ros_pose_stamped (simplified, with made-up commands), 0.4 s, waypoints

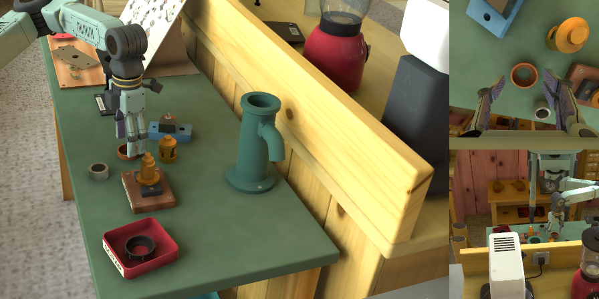R 617 -26 41, 0 0 -100, 33 -95 0, 72. Camera 495 -1085 718, 27 79 -54, 96 -27 8
pose: {position: {x: 0.6171, y: -0.0263, z: 0.0412}, orientation: {x: -0.986, y: -0.165, z: 0.000, w: 0.000}}
gripper: {position: 0.0721}

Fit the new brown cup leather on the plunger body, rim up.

pose: {position: {x: 0.6181, y: -0.0265, z: 0.0205}, orientation: {x: -0.986, y: -0.165, z: 0.000, w: 0.000}}
